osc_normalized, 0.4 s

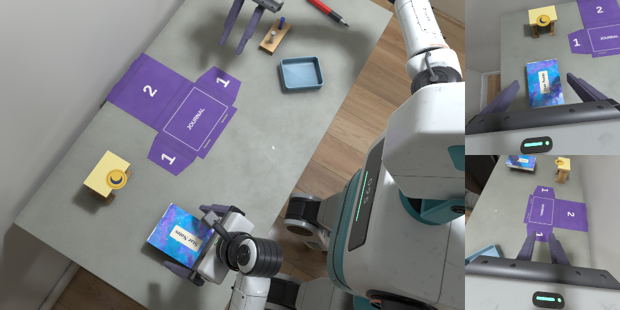R 482 -323 911, 16 62 -77, 97 -25 0, 34. L 432 136 882, 52 -12 -85, -24 -97 0, 128. Base. Camera 380 318 1940, 2 -34 -94, -95 -29 9

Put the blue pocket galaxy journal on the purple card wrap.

[0.000, 0.000, 0.000, 0.000, 0.000, 0.000, 0.47, 0.045, -0.007, -0.147, 0.000, 0.000, 0.000, -0.91, 0.000, 0.000, 0.000]
